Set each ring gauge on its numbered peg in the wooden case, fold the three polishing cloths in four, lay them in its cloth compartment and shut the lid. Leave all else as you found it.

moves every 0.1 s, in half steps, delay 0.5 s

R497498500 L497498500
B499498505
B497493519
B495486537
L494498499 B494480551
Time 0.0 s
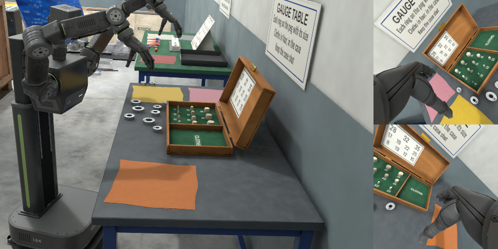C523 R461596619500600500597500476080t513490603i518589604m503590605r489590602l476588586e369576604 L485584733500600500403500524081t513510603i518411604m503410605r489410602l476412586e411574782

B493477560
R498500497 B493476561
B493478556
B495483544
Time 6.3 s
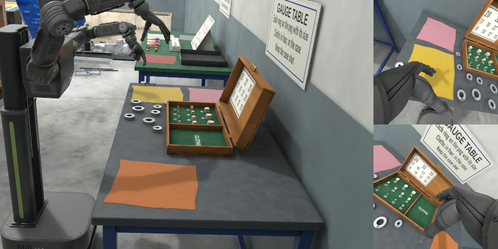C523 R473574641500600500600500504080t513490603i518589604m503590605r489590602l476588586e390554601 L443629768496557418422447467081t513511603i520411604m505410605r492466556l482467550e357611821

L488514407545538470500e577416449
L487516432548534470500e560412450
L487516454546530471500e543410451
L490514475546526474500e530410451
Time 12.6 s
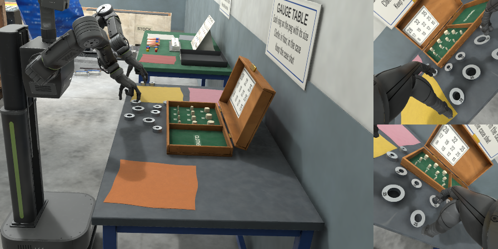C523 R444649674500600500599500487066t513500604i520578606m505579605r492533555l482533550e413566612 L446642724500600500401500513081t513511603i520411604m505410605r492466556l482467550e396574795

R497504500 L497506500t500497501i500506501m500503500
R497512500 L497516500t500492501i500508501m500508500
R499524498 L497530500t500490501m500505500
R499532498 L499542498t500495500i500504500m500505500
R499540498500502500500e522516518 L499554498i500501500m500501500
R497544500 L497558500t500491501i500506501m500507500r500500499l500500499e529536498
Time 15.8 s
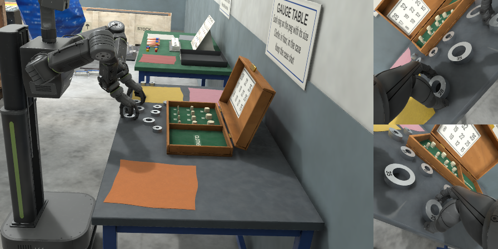C523 R444672674500600500599500486048t513510604i520571606m505570605r492533555l482533550e424579620 L446671724500600500401500513052t513494605i520430605m505429605r492466555l482467550e409596795

Rt502524495i499488499m500488497l501500498 Lt501480497i499512499m500512498r500500497
Rt502524494i499487498m500487497r500500498l501501498 Lt501477495i499512498m500512497
Rr500500498 Lt502475494i499513498m500513497l501500498
Ri499487498r500500498l500500498 Lm500514497r500500498
Rt501524494r500500498l500500498 Lr500500498l500500498
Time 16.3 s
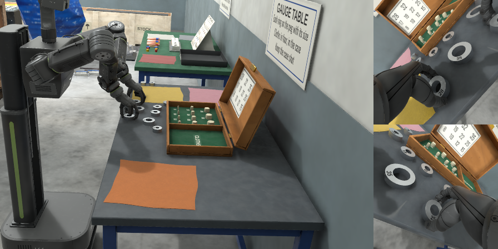C523 R444672674500600500599500486043t513513604i520569605m505568605r492534554l482533549e424579620 L446671724500600500401500513048t513490605i520429605m505429605r492466555l482467550e409596795

Lr500500498l500500498
Rr500500498l500500498
Lm499513497r500500498l500500498
L497496500
R499490498t502524494r500501499l500501499 L497490500
R499480498 L499480498
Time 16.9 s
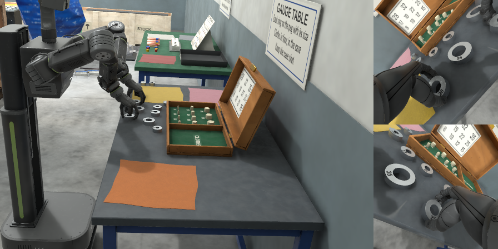C523 R444672674500600500599500486041t513514604i520568605m505567605r492534550l482534545e424579620 L446672724500600500401500513044t513488604i520432605m506431605r492467551l482467546e409596795

R499464498t502521496i498489499m500490498r500501499 L499464498r500499499l500499499
R500450500t502517497i498491499m500491499l500501499 L502448499
R510440500t502518496i498490499m500491498r499501499 L510438500
R518436501t502521496i499489499m500489498 L520436499
R528440500t502524494i499488498m500488497 L528440500r500499499l500499499e488464494
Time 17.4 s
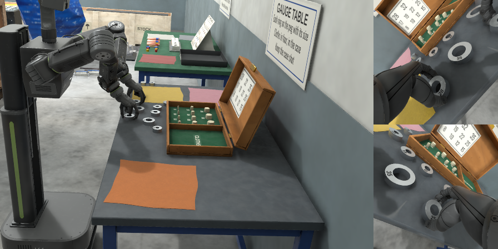C523 R444671674500600500599500486041t512514604i521568605m505567605r492534549l482534544e424578619 L446671724500600500401500513044t513488604i520432605m505431605r492467549l482467544e409596795

R531446501t502525494i499487498r500501499 L533446500
R527458502e483480495 L527458499
R518470501 L517470499
L507482499t501476494r499499500
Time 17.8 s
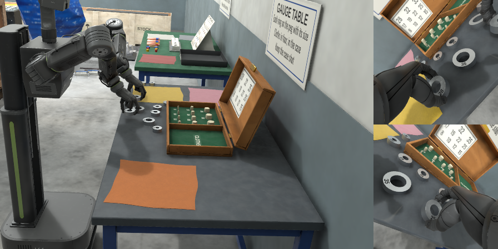C523 R445664674500600500599500486042t513513604i520569605m505567605r492535548l482535543e420574617 L447664724500600500401500513044t513488604i520432605m505431605r492466548l482466544e406592796

R502492499
L500496500
hold
hold
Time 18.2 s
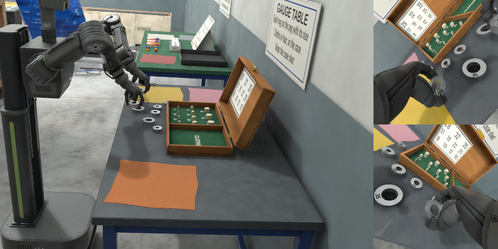C523 R450655674500600500599500486041t513513604i520568605m505567605r491536547l482535543e416569614 L452655724500600500401500513044t513488604i520432605m505431605r492465547l482465543e404586795

hold
hold
B504500500
B514499501
